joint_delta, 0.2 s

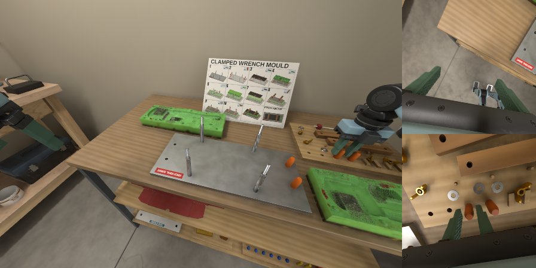R joints 117 63 -77 75 85 -97 25, 557 -508 49, -1 -1 -100, -24 -97 2, 28. L joints 129 72 -61 120 101 -112 50, 424 363 217, 21 1 -98, 1 -100 -1, 110. Torso joints 320. Base. Head 0 40. Camera 226 0 410, 77 0 -64, 0 -100 0

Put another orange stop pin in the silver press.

R500500500500500500500472
